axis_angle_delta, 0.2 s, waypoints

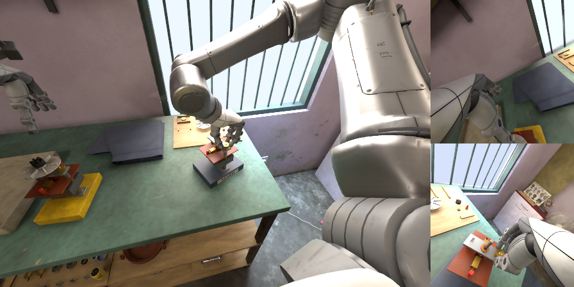R 466 -248 158, 0 -2 -100, 9 -100 2, 15, tips 16 35 134, 26 66 135, 6 66 135, -11 47 60. L 658 191 275, 0 0 -100, -100 0 0, 104, tips 9 10 133, 25 -112 135, 6 -113 135, -11 -113 131. Base. Head -27 41. Camera 130 -38 497, 67 -35 -65, -46 -89 0

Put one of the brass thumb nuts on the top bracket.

right position: 0.1 -0.1 -0.2; rotation: 0.00 0.00 -1.00 25.0; gripper: 0.1; thumb: -0.1 1.7 -0.6; index: -0.1 -0.6 -0.2; middle: 0.0 -0.7 -0.3; ring: 0.0 -0.1 0.0
left position: 0.0 -0.1 0.0
base: 0.0 0.0 0.0
